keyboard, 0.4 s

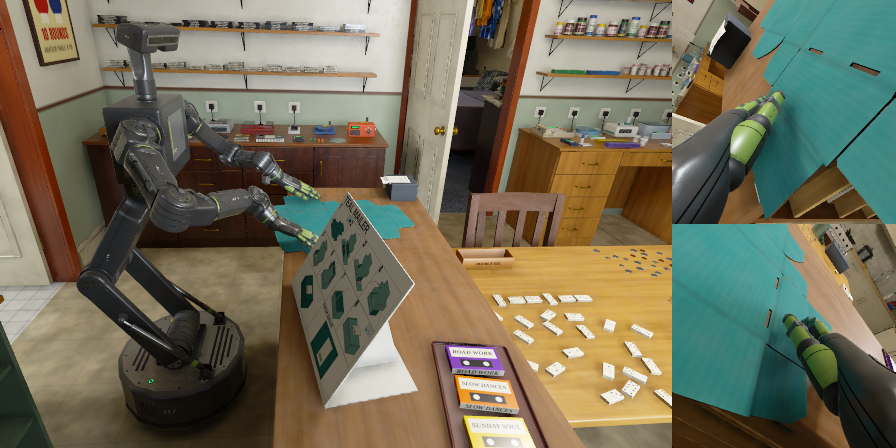R -116 676 1136, 11 98 -17, 99 -9 8, 29, tips 56 104 74, 27 144 95, 5 153 102, -18 145 97, -40 120 88. L -150 678 1542, 7 98 18, -99 8 -7, 30, tips 55 -104 74, 26 -144 96, 4 -153 102, -17 -144 98, -39 -121 88. Base. Camera 1538, 1 44 90, 100 -3 0

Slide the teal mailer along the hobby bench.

R> d16 r18 s2 q2 x1 index 0 -1 1 L> d6 r19 s4 q3 x3
